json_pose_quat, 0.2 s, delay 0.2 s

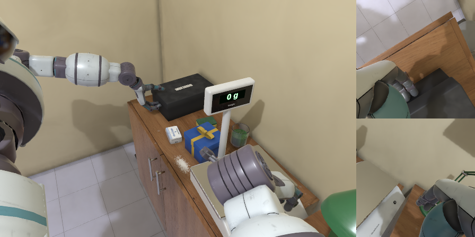R 536 -205 1102, 0 0 -100, 100 0 0, 119, tips 21 -14 152, 30 130 154, 6 130 155. L 629 646 911, 93 5 -38, 38 2 93, 69, tips 21 -13 153, 30 -102 155, 6 -102 154. Camera 220 -412 1644, 35 71 -62, 89 -45 -1
{"right": {"position": [0.536, -0.205, 1.102], "rotation": [0.000, 0.707, 0.707, 0.000], "gripper": 0.119, "thumb": [0.021, -0.014, 0.152], "index": [0.030, 0.130, 0.154], "middle": [0.006, 0.130, 0.155]}, "left": {"position": [0.629, 0.646, 0.911], "rotation": [0.385, 0.571, 0.602, 0.405], "gripper": 0.069, "thumb": [0.021, -0.013, 0.153], "index": [0.030, -0.102, 0.155], "middle": [0.006, -0.102, 0.154]}}

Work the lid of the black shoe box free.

{"right": {"position": [0.537, -0.205, 1.101]}, "left": {"position": [0.635, 0.646, 0.911], "rotation": [0.385, 0.570, 0.602, 0.405], "gripper": 0.068, "middle": [0.007, -0.102, 0.155]}}
